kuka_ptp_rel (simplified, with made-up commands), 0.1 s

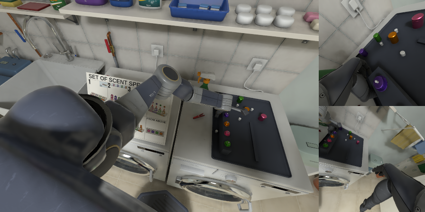R joints 96 49 -58 132 62 -101 10, 345 -343 255, 0 0 -100, 100 0 0, 96, tips 15 -12 123, 21 106 124, 4 106 125, -13 107 122, -28 104 102. L joints 5 73 -114 42 54 -44 77, 674 79 8, 0 0 -100, -98 -19 0, 12, tips 17 -26 107, 18 -62 108, 7 -44 67, -10 -42 59, -21 -40 54. Torso joints 673. Base. Head 39 52. Camera 93 46 677, 48 39 -79, 63 -78 0

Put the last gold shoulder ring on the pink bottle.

R: PTP_REL {A1 -0.19, A2 0.28, A3 0.29, A4 -0.05, A5 0.28, A6 -0.12, A7 0.19}
L: PTP_REL {A1 1.28, A2 2.23, A3 0.29, A4 3.33, A5 0.73, A6 -1.59, A7 -0.40}
L: GRIP(0.0)
L: SET_index({index_x 0.4, index_y 1.3, index_z -0.2})
L: SET_middle({middle_x 0.0, middle_y 0.4, middle_z -0.9})
L: SET_ring({ring_x -0.2, ring_y -0.2, ring_z -0.9})
L: SET_little({little_x -0.3, little_y -0.7, little_z -1.1})
SET_torso({t1 -1.3})
